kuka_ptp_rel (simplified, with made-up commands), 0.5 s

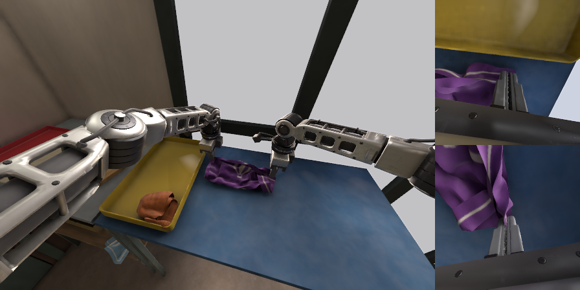R joints 75 38 -87 81 79 -82 -29, 508 -209 32, 0 0 -100, 95 -30 0, 2. L joints 85 -5 -114 33 -74 69 -71, 597 24 32, 9 -2 -100, 95 -30 9, 2. Torso joints 374. Base. Head 0 39. Camera 126 0 478, 78 0 -63, 0 -100 0

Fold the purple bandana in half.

R: PTP_REL {A1 -0.43, A2 -0.28, A3 -0.10, A4 -0.79, A5 -0.22, A6 0.51, A7 -0.44}
R: GRIP(0.1)
L: PTP_REL {A1 -0.75, A2 -0.57, A3 -0.12, A4 -1.22, A5 -0.24, A6 -0.61, A7 -0.42}
L: GRIP(5.3)
